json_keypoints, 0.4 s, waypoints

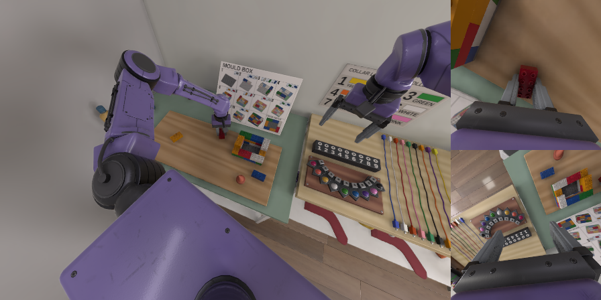R 538 -56 355, 0 0 -100, 0 100 0, 94. L 498 375 30, 0 0 -100, -65 76 0, 31. Base. Head 38 59. Camera 104 42 705, 40 31 -86, 61 -79 0
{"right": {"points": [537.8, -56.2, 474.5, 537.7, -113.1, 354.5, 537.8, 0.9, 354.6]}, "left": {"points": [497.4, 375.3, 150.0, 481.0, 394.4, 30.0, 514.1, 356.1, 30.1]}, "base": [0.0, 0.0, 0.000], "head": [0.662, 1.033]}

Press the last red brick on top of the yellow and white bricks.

{"right": {"points": [537.6, -56.5, 474.5, 537.6, -113.5, 354.5, 537.7, 0.5, 354.5]}, "left": {"points": [497.4, 374.3, 160.8, 484.0, 390.2, 40.9, 510.7, 359.6, 40.7]}}
